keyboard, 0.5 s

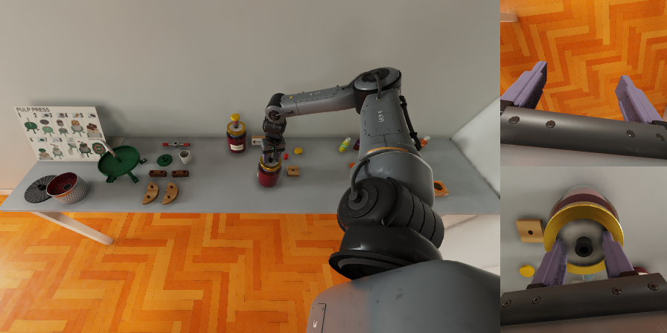R 96 701 554, 0 100 0, -98 0 -18, 48. L -503 726 -239, -7 99 13, 30 -10 95, 94. Base. Head -68 54. Camera 876, 0 81 59, 100 0 0

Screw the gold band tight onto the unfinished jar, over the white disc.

R> r10 x6
